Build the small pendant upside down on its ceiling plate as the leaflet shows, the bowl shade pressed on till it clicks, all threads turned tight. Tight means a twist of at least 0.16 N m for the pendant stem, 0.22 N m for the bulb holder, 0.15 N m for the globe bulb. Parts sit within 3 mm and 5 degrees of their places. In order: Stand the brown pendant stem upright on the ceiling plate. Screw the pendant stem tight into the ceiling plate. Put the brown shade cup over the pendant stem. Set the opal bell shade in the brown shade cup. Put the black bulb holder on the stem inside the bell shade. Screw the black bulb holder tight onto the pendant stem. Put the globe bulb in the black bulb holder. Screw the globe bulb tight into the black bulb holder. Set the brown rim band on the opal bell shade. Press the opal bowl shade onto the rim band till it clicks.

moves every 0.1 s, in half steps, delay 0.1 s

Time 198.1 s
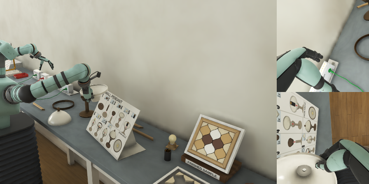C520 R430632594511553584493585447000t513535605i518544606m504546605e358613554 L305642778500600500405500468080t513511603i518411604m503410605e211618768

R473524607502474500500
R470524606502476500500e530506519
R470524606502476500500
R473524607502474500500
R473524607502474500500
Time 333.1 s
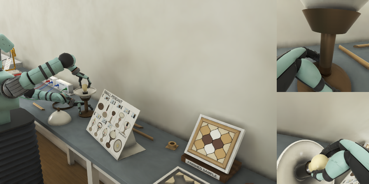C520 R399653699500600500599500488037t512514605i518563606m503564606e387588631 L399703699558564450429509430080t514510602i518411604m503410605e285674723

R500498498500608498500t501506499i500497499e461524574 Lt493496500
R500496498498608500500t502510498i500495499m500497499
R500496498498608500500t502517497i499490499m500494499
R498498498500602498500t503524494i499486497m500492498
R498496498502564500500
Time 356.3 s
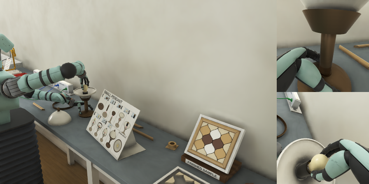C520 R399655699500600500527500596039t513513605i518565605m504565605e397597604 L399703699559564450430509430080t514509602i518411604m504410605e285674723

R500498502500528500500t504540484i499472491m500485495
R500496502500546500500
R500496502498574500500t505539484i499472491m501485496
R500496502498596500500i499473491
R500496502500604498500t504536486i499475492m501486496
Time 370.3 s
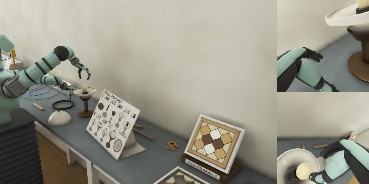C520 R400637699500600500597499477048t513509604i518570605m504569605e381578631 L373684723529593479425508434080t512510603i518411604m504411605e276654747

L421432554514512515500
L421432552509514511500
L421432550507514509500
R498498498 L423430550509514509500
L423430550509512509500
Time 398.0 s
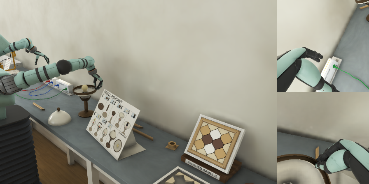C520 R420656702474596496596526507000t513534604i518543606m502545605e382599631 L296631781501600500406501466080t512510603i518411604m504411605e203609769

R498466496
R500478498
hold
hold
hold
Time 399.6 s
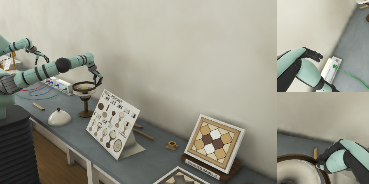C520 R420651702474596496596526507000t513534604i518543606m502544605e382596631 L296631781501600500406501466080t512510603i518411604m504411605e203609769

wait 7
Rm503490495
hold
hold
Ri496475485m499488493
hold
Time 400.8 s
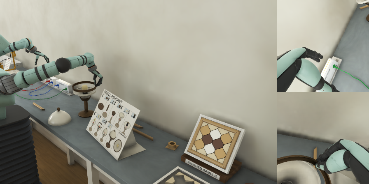C520 R420651702474596496596526507000t513534604i518543606m506545605e382596631 L296631781501600500406501466080t512510603i518411604m504411605e203609769

R500502496499500506500
R506510495496500517500
R508518495496500521500
R504520496497500514500m498487493
R502518498499500506500
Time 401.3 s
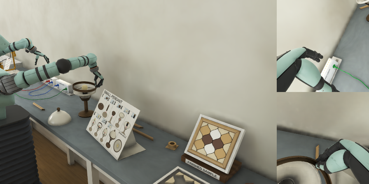C520 R421654701465593494593536506000t513534604i518543606m506545605e382599634 L296631781501600500406501466080t512510603i518411604m504411605e203609769

R500510496500500502500
R496506496m500489494
R496504496
R498502496
R496500496500500498500m503491495
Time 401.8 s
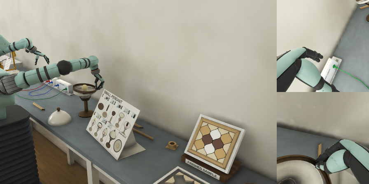C520 R421658701462592493592538506000t512534604i518543606m501544605e382601635 L296631781501600500406501466080t512510603i518411604m504411605e203609769

R494498497501500494500
R494496497501500492500
R494496497501500490500m500488493
R494496497501500488500
R496496496501500488500
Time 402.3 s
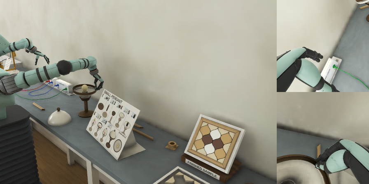C520 R420658701468595494595532507000t513534604i518543606m505545605e382600633 L296631781501600500406501466080t512510603i518411604m504411605e203609769

R496498498501500490500
Rm501490494
hold
hold
hold
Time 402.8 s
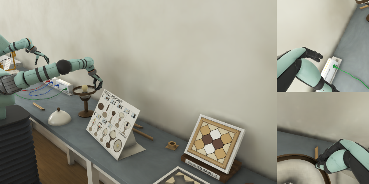C520 R420658701475597494597525506000t513534604i518543606m504544605e382599631 L296631781501600500406501466080t512510603i518411604m504411605e203609769

R498496496m499488494
hold
hold
Rm497486492
hold
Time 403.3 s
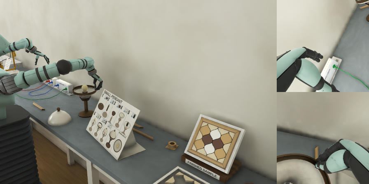C520 R420658701475597494597525506000t513534604i518543606m508544605e382599631 L296631781501600500406501466080t512510603i518411604m504411605e203609769

hold
Rt508538475m500489494
Rm501490495
R498496498502500500500
hold
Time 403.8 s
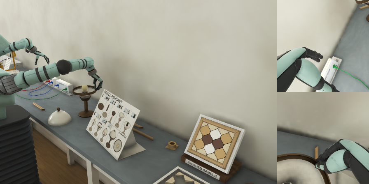C520 R420658701475597495597525506000t513534604i518543606m503544605e382599631 L296631781501600500406501466080t512510603i518411604m504411605e203609769

R500496496500500500500
hold
hold
R498496498
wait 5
Rt506538475m503491495
Rt504530484i497480490m502493496
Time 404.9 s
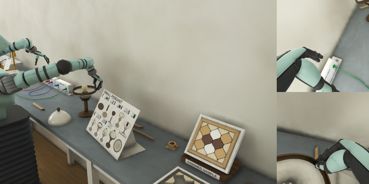C520 R420658701476597495597525507000t513534604i518543606m501544605e383599631 L296631781501600500406501466080t512510603i518411604m504411605e203609769

Rt501511496i499493497m500497499
Rt500499500i500501500m498500500
Rt500499500i500501500m499501500
Rt500498500i500502500m499502500
Ri500502499m499502499
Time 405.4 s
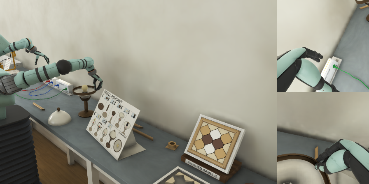C520 R420658701476597495597525507001t513532605i519545606m502545605e383599631 L296631781501600500406501466080t512510603i518411604m504411605e203609769

Rt500495499i500506499m499506499
Rt500491500i500511499m501510500
hold
Ri499506500
Rm502502500
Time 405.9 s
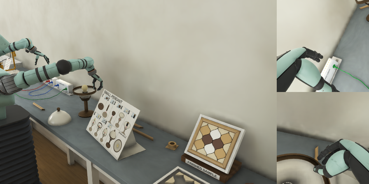C520 R420658701476597495597525507017t513525605i519554605m502554605e383599631 L296631781501600500406501466080t512510603i518411604m504411605e203609769

hold
R500494498
R500476496
R498454496
R498432498
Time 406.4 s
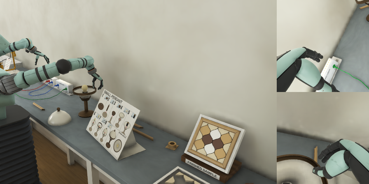C520 R420655701476597495597525507021t513522605i518556605m504556605e382598631 L296631781501600500406501466080t512510603i518411604m504411605e203609769

R498418498
R498424496
R498440496
R500466498
hold
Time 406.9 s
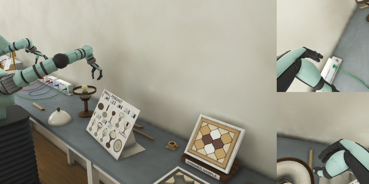C520 R420637701476597495597525507021t513522605i518556605m504556605e379589631 L296631781501600500406501466080t512510603i518411604m504411605e203609769

hold
hold
hold
hold
hold
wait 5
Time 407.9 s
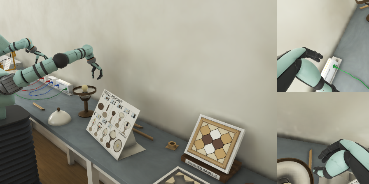C520 R420637701476597495597525507021t513522605i518556605m504556605e379589632 L296631781501600500406501466080t512510603i518411604m504411605e203609769

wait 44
R472496485500504496500t500498500i500501500m500502500
R443494472501508494500t500493500i500507500m500507500
R420494460501510492500t500492500i500508500m500508500
R405494451501512490500
R396496448501514490500
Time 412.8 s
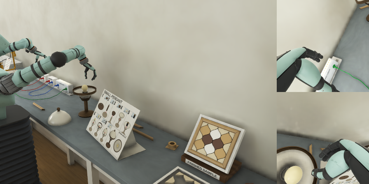C520 R406636695481598497598519501034t513516605i518563605m504563605e378585623 L296631781501600500406501466080t512510603i518411604m504411605e203609769

R394500450499516492500
R397512452499516492500
R399526452499514492500
R405544453499514492500
R413560456499514492500
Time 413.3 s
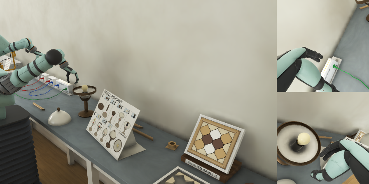C520 R378641682491600500599509487037t512514605i518565605m504564605e376580613 L296631781501600500406501466080t512510603i518411604m504411605e203609769

R426576463499512494500
R436588468499510494500
R445590471497510494500
R453586477498508496500
R462570480500506498500
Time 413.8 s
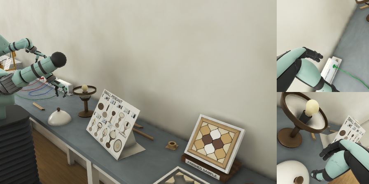C520 R360664674499600500597501477037t512514605i518565605m504564605e379586625 L296631781501600500406501466080t512510603i518411604m504411605e203609769

R470552483500506498500
R483528490
R495506494500500500500
hold
hold
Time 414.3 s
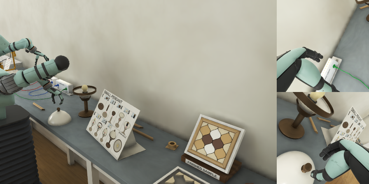C520 R355674671500600500596499474037t512514605i518565605m504564605e380594636 L296631781501600500406501466080t512510603i518411604m504411605e203609769

hold
hold
hold
R502498500
hold
hold
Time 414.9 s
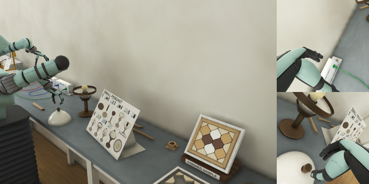C520 R356674672500600500596500474037t512514605i518565605m504564605e380594635 L296631781501600500406501466080t512510603i518411604m504411605e203609769

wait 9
R496514500
R494534503502500500500
R496544502e506542521
R498544500
R500538498
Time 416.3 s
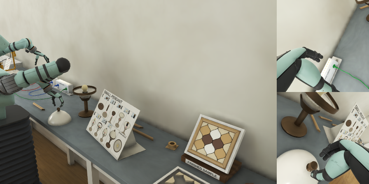C520 R355680672500600500596500474037t512514605i518565605m504564605e380599639 L296631781501600500406501466080t512510603i518411604m504411605e203609769

R500528496
R500514496
hold
hold
hold
hold
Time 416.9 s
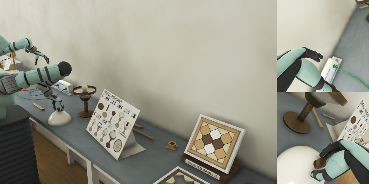C520 R355687672500600500596500474037t512514605i518565605m504564605e381604641 L296631781501600500406501466080t512510603i518411604m504411605e203609769

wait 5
Rt500503500m500499500
Rt500508500i500494500m500494500
Rt500512500i500489500m500488500
Rt500508500i500489500m500489500
Rt500505500i500495500m500495500
Rt500500499i500497500m500499500
Rt501512496i500493498m500497499
